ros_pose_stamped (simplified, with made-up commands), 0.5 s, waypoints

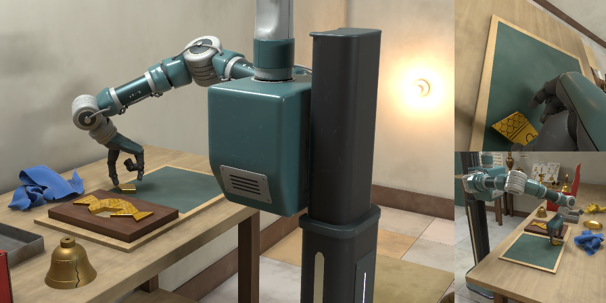R 591 -112 48, 0 0 -100, -31 -95 0, 33, tips 15 14 124, 15 80 126, 7 43 74, -10 40 66, -21 39 60. Base. Camera -559 895 571, 60 -75 -29, -78 -63 -1
pose: {position: {x: 0.5915, y: -0.1123, z: 0.0476}, orientation: {x: 0.988, y: -0.157, z: -0.002, w: 0.000}}
gripper: {position: 0.0333}
thumb: {thumb_x: 0.0147, thumb_y: 0.0136, thumb_z: 0.1244}
index: {index_x: 0.0146, index_y: 0.0804, index_z: 0.1258}
middle: {middle_x: 0.0066, middle_y: 0.0435, middle_z: 0.0743}
ring: {ring_x: -0.0098, ring_y: 0.0398, ring_z: 0.0660}
little: {little_x: -0.0213, little_y: 0.0387, little_z: 0.0596}
base: {forward: 0.0000, left: 0.0000, turn_left: 0.000}

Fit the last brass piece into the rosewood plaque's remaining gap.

pose: {position: {x: 0.5927, y: -0.1117, z: 0.0332}, orientation: {x: 0.988, y: -0.157, z: 0.001, w: 0.002}}
gripper: {position: 0.0331}
thumb: {thumb_x: 0.0147, thumb_y: 0.0150, thumb_z: 0.1244}
index: {index_x: 0.0146, index_y: 0.0790, index_z: 0.1258}
middle: {middle_x: 0.0066, middle_y: 0.0435, middle_z: 0.0736}
ring: {ring_x: -0.0099, ring_y: 0.0399, ring_z: 0.0654}
little: {little_x: -0.0208, little_y: 0.0388, little_z: 0.0591}
